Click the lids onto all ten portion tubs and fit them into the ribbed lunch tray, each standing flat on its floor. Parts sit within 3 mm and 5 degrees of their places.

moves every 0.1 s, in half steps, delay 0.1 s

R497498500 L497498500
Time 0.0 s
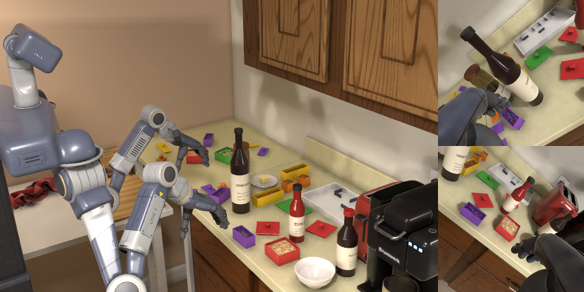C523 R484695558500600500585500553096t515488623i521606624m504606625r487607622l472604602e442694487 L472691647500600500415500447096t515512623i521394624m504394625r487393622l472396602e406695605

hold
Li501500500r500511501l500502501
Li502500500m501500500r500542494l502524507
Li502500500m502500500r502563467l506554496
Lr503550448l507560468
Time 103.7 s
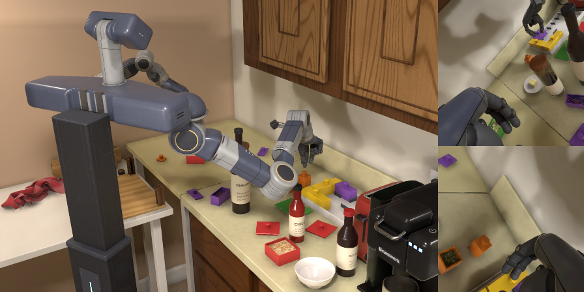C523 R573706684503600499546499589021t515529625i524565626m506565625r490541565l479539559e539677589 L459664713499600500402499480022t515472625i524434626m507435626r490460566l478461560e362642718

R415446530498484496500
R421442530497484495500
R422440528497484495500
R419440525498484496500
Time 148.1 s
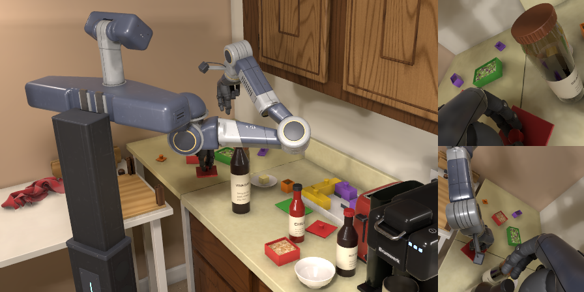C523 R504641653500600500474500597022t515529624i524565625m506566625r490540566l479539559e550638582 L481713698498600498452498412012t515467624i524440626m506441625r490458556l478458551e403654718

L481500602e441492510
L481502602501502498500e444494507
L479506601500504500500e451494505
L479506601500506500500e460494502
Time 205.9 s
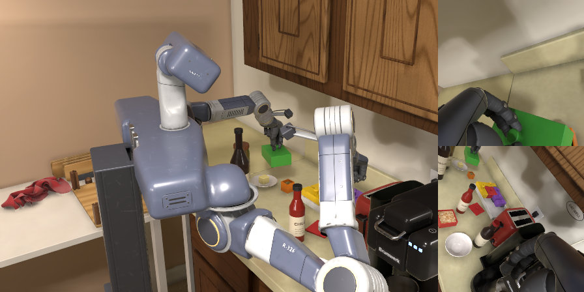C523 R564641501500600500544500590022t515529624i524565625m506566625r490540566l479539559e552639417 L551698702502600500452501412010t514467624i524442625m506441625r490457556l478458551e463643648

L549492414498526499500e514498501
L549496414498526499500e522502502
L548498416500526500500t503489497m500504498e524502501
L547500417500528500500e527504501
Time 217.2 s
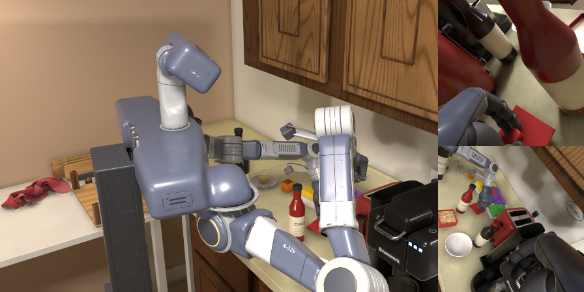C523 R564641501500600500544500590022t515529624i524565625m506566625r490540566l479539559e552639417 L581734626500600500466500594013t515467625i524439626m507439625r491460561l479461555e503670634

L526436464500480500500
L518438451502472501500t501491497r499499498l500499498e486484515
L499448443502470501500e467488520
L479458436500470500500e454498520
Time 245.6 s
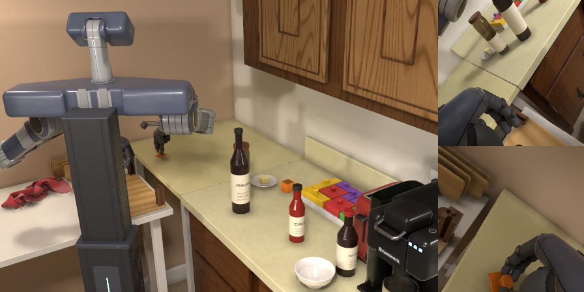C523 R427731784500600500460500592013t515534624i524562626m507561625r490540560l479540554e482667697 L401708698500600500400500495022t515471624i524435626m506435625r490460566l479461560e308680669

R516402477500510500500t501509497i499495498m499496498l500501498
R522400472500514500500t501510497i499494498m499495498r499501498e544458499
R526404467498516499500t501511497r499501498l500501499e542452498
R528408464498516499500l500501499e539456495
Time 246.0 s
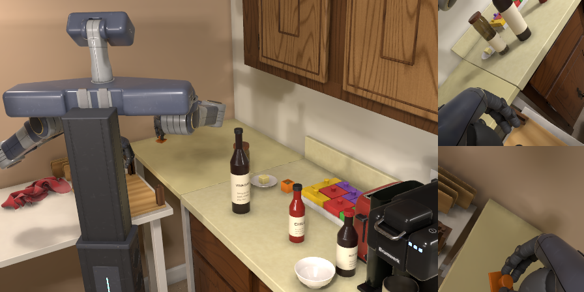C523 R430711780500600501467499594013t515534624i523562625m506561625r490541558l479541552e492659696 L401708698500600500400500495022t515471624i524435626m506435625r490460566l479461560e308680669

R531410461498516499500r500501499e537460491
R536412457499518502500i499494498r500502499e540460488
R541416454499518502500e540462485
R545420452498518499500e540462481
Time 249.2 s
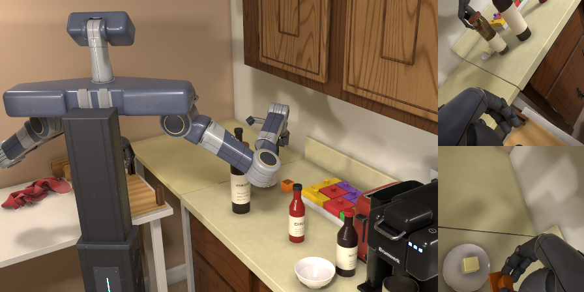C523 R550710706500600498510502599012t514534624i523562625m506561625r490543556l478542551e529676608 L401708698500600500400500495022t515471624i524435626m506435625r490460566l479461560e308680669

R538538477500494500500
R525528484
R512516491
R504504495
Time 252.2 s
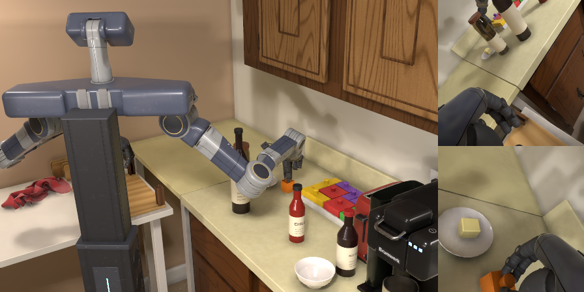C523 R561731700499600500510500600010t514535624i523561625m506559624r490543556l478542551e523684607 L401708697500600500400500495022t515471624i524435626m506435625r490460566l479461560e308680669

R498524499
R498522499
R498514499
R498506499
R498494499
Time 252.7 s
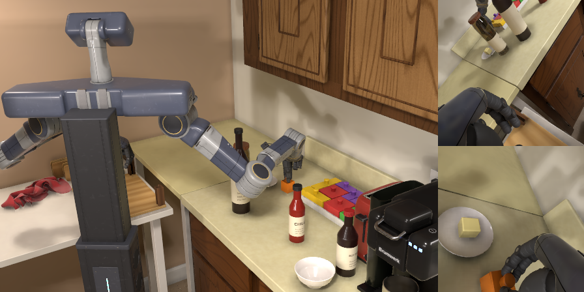C523 R561731700499600500510500600010t514535624i523561625m506560624r490543556l478542551e524684607 L401708697500600500400500495022t515471624i524435626m506435625r490460566l479461560e308681669

R498484499
R498472499
R498466496e509482495
R498466496
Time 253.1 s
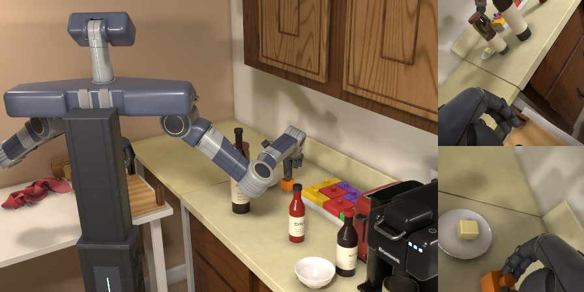C523 R561728700499600499509501600010t514535624i523561625m506560624r490543556l478542551e524683607 L402708698500600500400500495022t515471624i524435626m506435625r490460566l479461560e308681669

R497468498
R498474499
R498482499
hold
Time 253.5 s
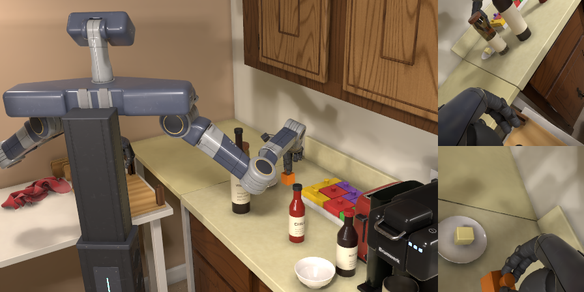C523 R561721700499600499510501600010t514535624i523561625m506560624r490543556l478542551e526680606 L401708698500600500400500495022t515471624i524435626m506435625r490460566l479461560e308680669

R498496499
hold
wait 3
R496500499
hold
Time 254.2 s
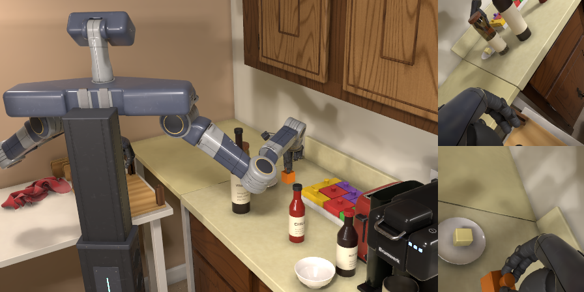C523 R561721700499600499509501600010t514535624i523561625m506560624r490543556l478542551e526680606 L401708698500600500400500495022t515471624i524435626m506435625r490460566l479461560e308680669

R496498499
hold
hold
hold
R507490501500504500500
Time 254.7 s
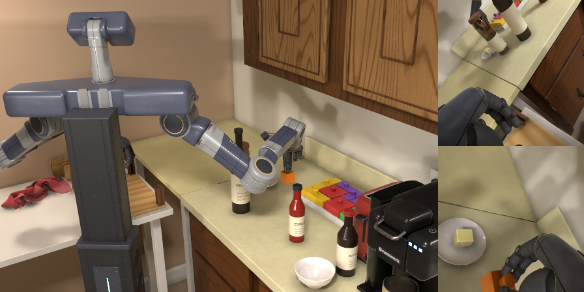C523 R560721700499600499509501600010t514535624i523561625m506560624r490543556l478542551e526680606 L401708698500600500400500495022t515471624i524435626m506435625r490460566l479461560e308680669

R520482503500510500500
R534476502500516500500
R546472500500522500500
R558470494500528500500e519474508
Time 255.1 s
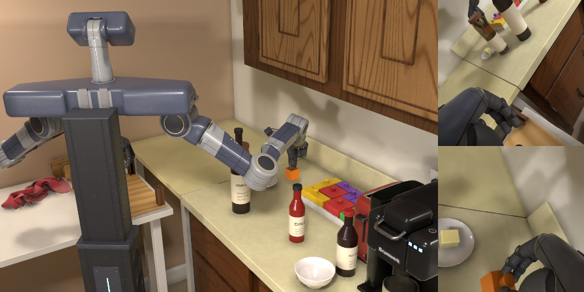C523 R566717701499600499519501598010t514535624i523561625m506560624r490543556l478542551e528678608 L401708698500600500400500495022t515471624i524435626m506435625r490460566l479461560e308680669

R567468489502534501500e518472506
R569470483502536501500e515476507
R567474476501534498500e512480504
R563480471501534498500e509484502
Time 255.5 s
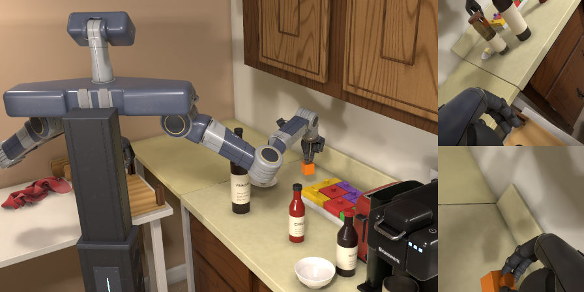C523 R581711699497600500543501590010t514535624i523561625m506560624r490543556l478542551e532672610 L401708698500600500400500495022t515471624i524435626m506435625r490460566l479461560e308680669

R563482465500536500500e507484501
R558486462500536500500e507486498
R556490458500536500500e505486497
R556492455501536498500
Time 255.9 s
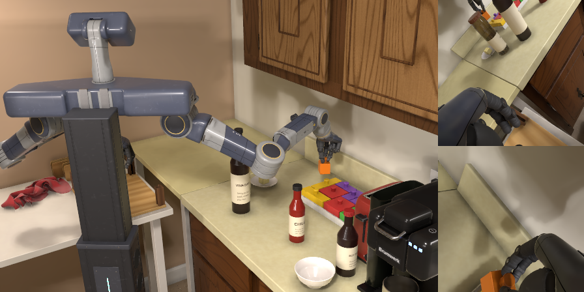C523 R595708691497600501566501575010t514535624i523561625m506560624r490543556l478542551e533669609 L401708698500600500400500495022t515471624i524435626m506435625r490460566l479461560e308681669

R554492454501536498500
R551494451500536500500
R548496449500536500500
R546498447498534499500
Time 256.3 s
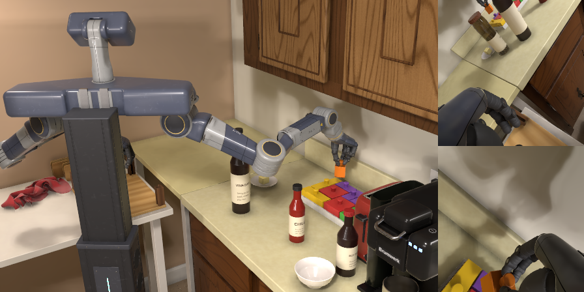C523 R608707681497600503584501554010t514535624i523561625m506560624r490543556l478542551e534667609 L401708698500600500400500495022t515471624i524435626m506435625r490460566l479461560e308680669

R545498446498534499500e506486499
R542500446501536498500e506488499
R542502444501536498500e504488498
R539502444500536500500
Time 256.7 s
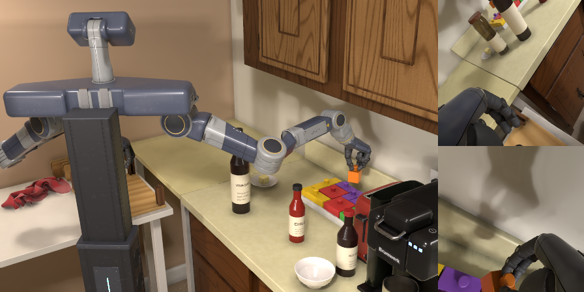C523 R618708670498600503596501529010t514535624i523561625m506560624r490543556l478542551e535665608 L401708698500600500400500495022t515471624i524435626m506435625r490460566l479461560e308680669

R536504444500536500500
R532506446501536498500
R528508445501536498500
R521512450500532500500
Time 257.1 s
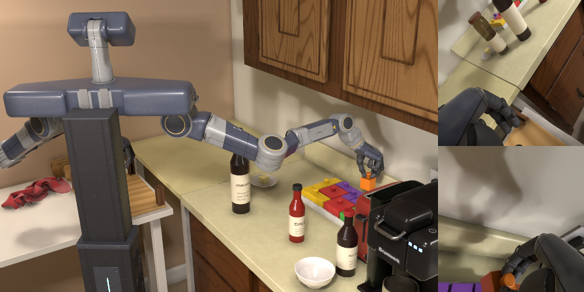C523 R627709658499600504600501502010t514535624i523561625m506560624r490543556l478542551e536663609 L401708698500600500400500495022t515471624i524435626m506435625r490460566l479461560e308680669

R516514460500524500500
R509516472498516499500
R504516482498510499500
R499510492500506500500
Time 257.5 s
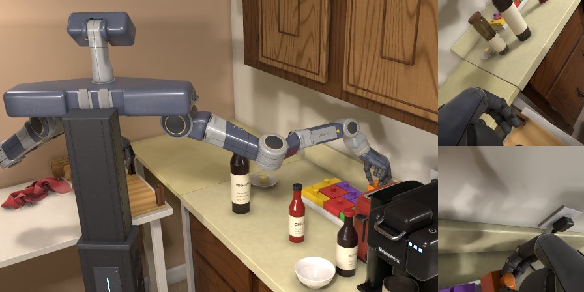C523 R630713650500600504599501485010t514535624i523561625m506560624r490543556l478542551e536663611 L401708698500600500400500495022t515471624i524435626m506435625r490460566l479461560e308680669

hold
hold
hold
R498510499500498497500
R499522502501498496500
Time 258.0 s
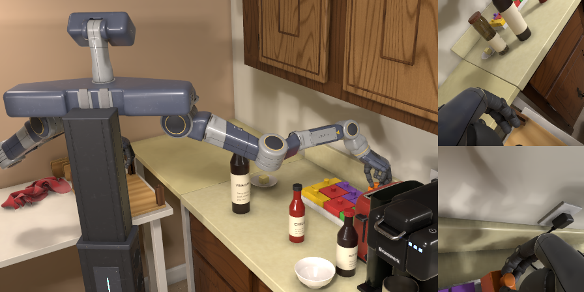C523 R630714650500600504599501483010t514535624i523561625m506560624r490543556l478542551e536663611 L401708698500600500400500495022t515471624i524435626m506435625r490460566l479461560e308680669

R497526500
R497524498
R495524496
R494524495t500509497m500496499
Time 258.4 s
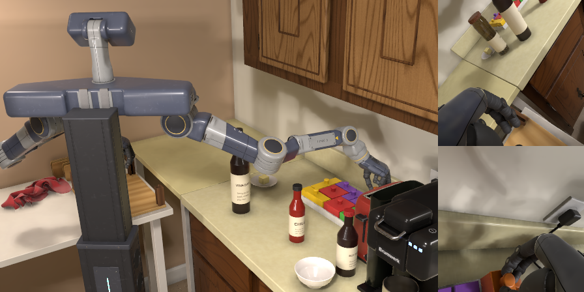C523 R630720650501600505599499484010t514535624i523561625m506560624r490543556l478542551e535666612 L401708698500600500400500495022t515471624i524435626m506435625r490460566l479461560e308680669

R495520496
R497516498e500500500
R497510498
R498502496
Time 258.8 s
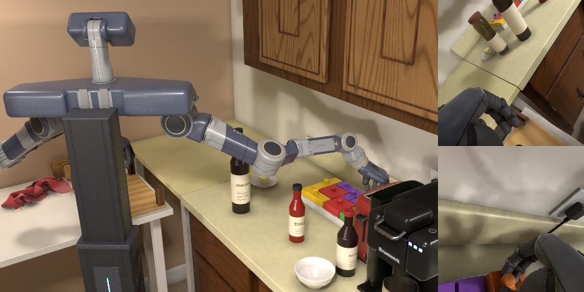C523 R630725650501600505599499484010t514535624i523561625m506559625r490543556l478542551e534668612 L401708698500600500400500495022t515471624i524435626m506435625r490460566l479461560e308681669

R498500499
R500502500
R500504500
R500506500
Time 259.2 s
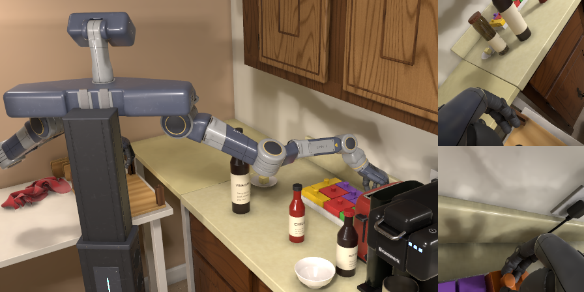C523 R630726650501600505599499484010t514535624i523561625m506559625r490543556l478542551e535668612 L401708698500600500400500495022t515471624i524435626m506435625r490460566l479461560e308681669

R500508500
R498508499
R498504499
R498502499
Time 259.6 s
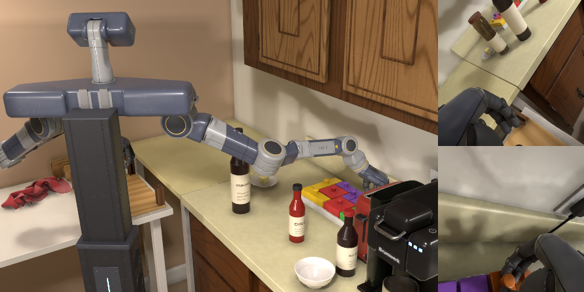C523 R630728650501600505599499484010t514535624i523561625m506559625r490543556l478542551e535669613 L401708698500600500400500495022t515471624i524435626m506435625r490460566l479461560e308681669

R497504500
R498506499
Rt501507498i500497499m500499500
R497502498
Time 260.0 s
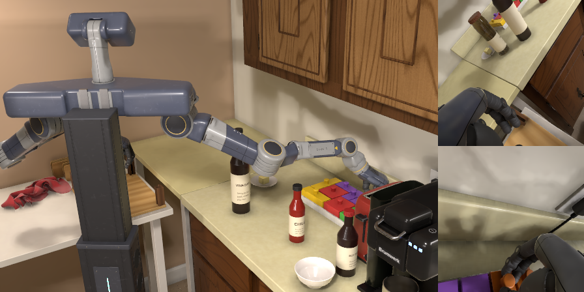C523 R631729650501600505599499484010t514534624i523561625m506559624r490543556l478542551e534669614 L401708698500600500400500495022t515471624i524435626m506435625r490460566l479461560e308681669

Rt501508498
Rt501509498i499495499m500498499
Rt501507498i499496499
R498502499t500502500i500499500m500499500
Rt500499500i500501500m500501500
Rt500497500i500502500m500502500
Rt500496500i500504500m500504500
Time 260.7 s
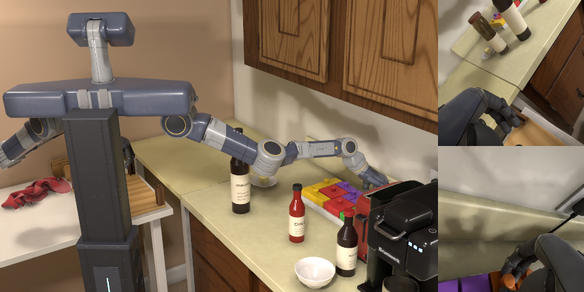C523 R630729650502600505599499484012t514534624i524562625m506560625r490543556l478542551e534669614 L401708698500600500400500495022t515471624i524435626m506435625r490460566l479461560e308681669

hold
hold
Rt500497500
R497500498
R497492498t501497500m500501500
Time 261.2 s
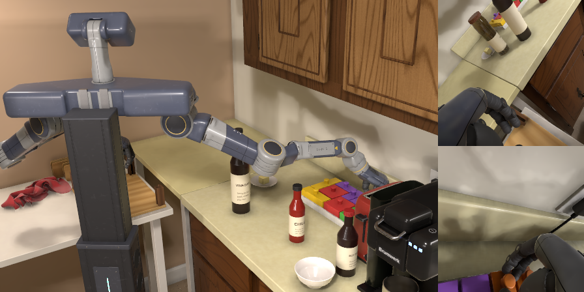C523 R631729650502600505599499484017t514532624i524565625m506563624r490543556l478542551e535669614 L401708698500600500400500495022t515471624i524435626m506435625r490460566l479461560e308681669

R497482498
R498468496i500499499m500501500r500499502l500499501
R497456498i500499500
R497436498r500497504l501498505
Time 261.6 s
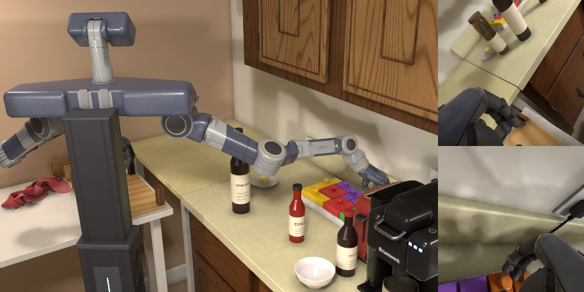C523 R631726650502600505599499484020t514529624i524565625m506564625r490543556l478541551e535668613 L401708698500600500400500495022t515471624i524435626m506435625r490460566l479461560e308681669

R497420498498500499500t500499501m500501501r500498506l500500504
R498426499496500502500r500500504l500499503e511462496
R497442500495500503500r500500502l500500502
R497464500493500502500r500500502
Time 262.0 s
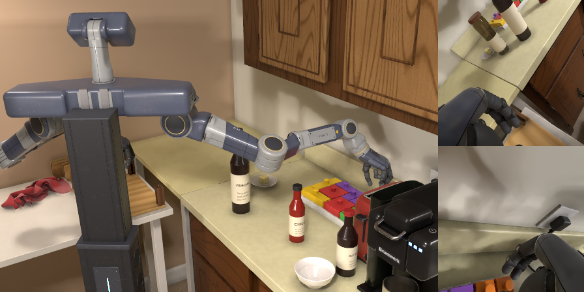C523 R630711650501600503599499484021t514528624i524565625m506565625r490541562l478540556e536662610 L401708698500600500400500495022t515471624i524435626m506435625r490460566l479461560e308680669

R498484499r500499503l501500502
Rr500500502
Rr500500502l500500502
hold
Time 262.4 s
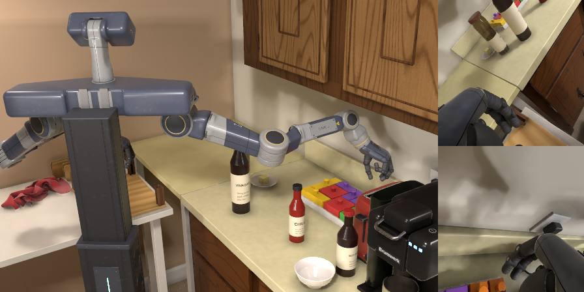C523 R630707650500600500599500484022t514528624i524565625m506565626r490540565l479539558e537659611 L401708698500600500400500495022t515471624i524435626m506435625r490460566l479461560e308680669

Rl500500501
R498498499500498500500t501496500i500504500m500504500
R499496494500494500500t501493500i500508500m500507500
R501492488500490500500
R505492481501484498500t500496500
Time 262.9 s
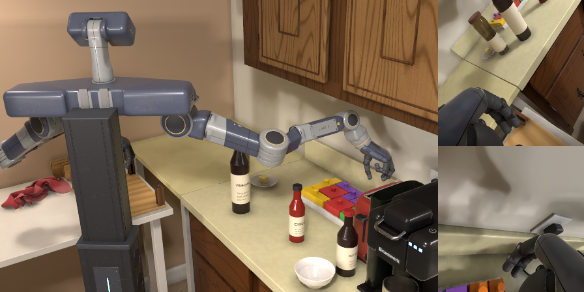C523 R631706649500600500599500487032t515524625i524570625m506570626r490540566l478539559e537659611 L401708698500600500400500495022t515471624i524435626m506435625r490460566l479461560e308680669

R507494478501476498500
R509498476500470500500
R509498476500466500500
R507500478500464500500
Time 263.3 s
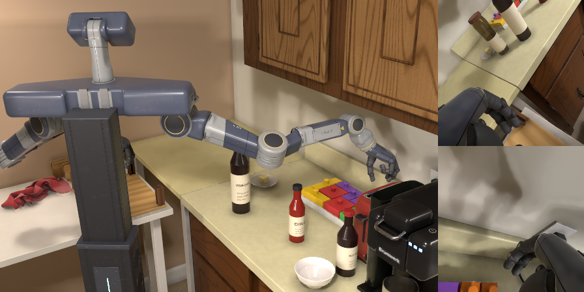C523 R633706645500600500600500507036t515521625i524573625m506572626r490540566l478539559e536660608 L401708698500600500400500495022t515471624i524435626m506435625r490460566l479461560e308680669

R505500484500464500500
R501498493501462498500
R492500504501462498500
R477502523500464500500
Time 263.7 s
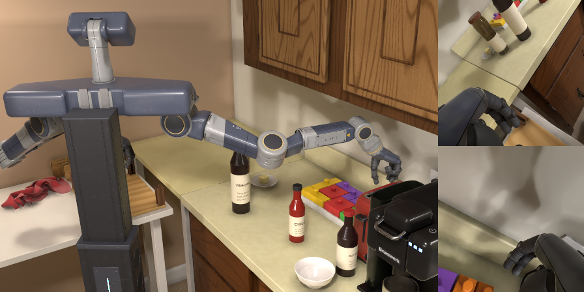C523 R634706643500600501594499535036t515521625i524573625m506572626r490540566l478539559e536660608 L401708698500600500400500495022t515471624i524435626m506435625r490460566l479461560e308680669

R467500543500466500500e497506495
R456500557500468500500
R446500562500468500500
R442500564500468500500
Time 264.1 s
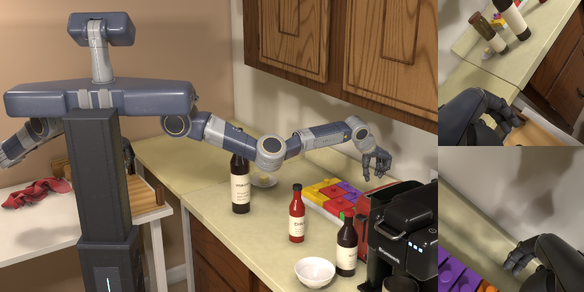C523 R626707653500600500582500558036t515521625i524573625m506572626r490540566l478539559e535662607 L401708698500600500400500495022t515471624i524435626m506435625r490460566l479461560e308680669

R442502561500468500500
R440502560500468500500
R437500557502470501500
R435500553502470501500
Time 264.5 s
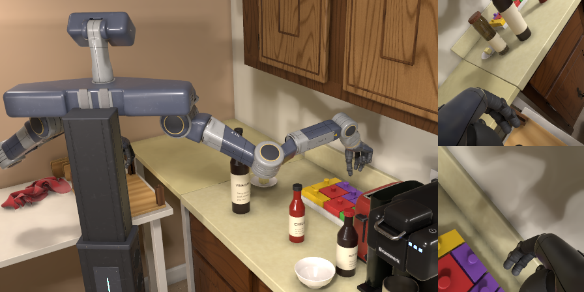C523 R613707667501600500565500576036t515521625i524573625m506572626r490540566l478539559e533667606 L401708698500600500400500495022t515471624i524435626m506435625r490460566l479461560e308680669

R432500551500468500500e492512497
R425498548500470500500e492512494
R421496545502472501500e491516495
R415496543500472503500e490518497
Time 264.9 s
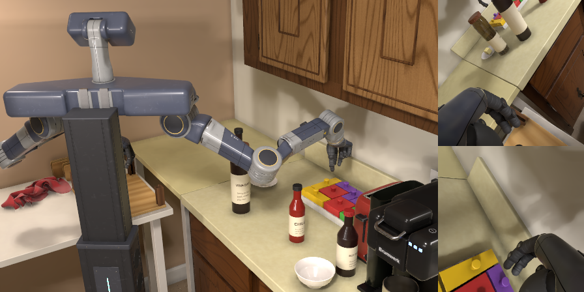C523 R598708679501600500546499589036t515521625i524573625m506572626r490540566l478539559e531671605 L401708698500600500400500495022t515471624i524435626m506435625r490460566l479461560e308680669

R411494539499474502500e489516494
R408492537500476500500e483528499
R407492534502478501500e475548516
R416494526502484501500e472556526
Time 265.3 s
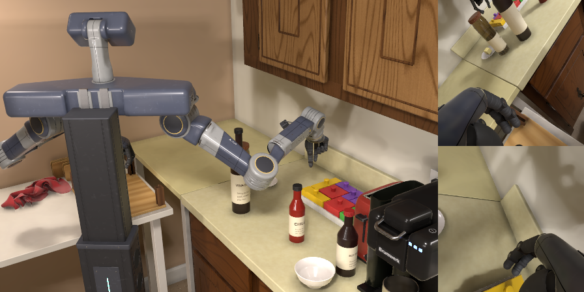C523 R578706688501600500528500596036t515521625i524573625m506572626r490540566l478539559e528676604 L401708698500600500400500495022t515471624i524435626m506435625r490460566l479461560e308680669

R431498520500488500500e473550527
R452502513500490500500e477540526
R467504507e481530524
R483502502499498502500e489516514
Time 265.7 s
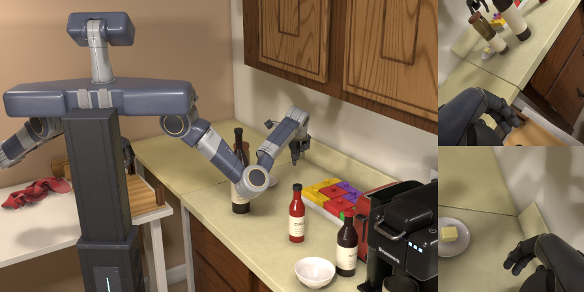C523 R565707692501600501519499598036t515521625i524573625m506572626r490540566l478539559e521687609 L401708698500600500400500495022t515471624i524435626m506435625r490460566l479461560e308680669

hold
hold
hold
hold
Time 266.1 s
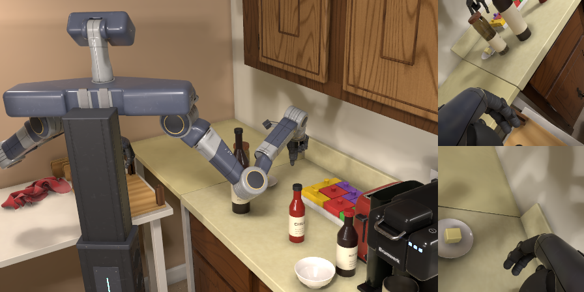C523 R564707692500600500519500598036t515521625i524573625m506572626r490540566l478539559e520689611 L401708698500600500400500495022t515471624i524435626m506435625r490460566l479461560e308680669

hold
hold
hold
hold
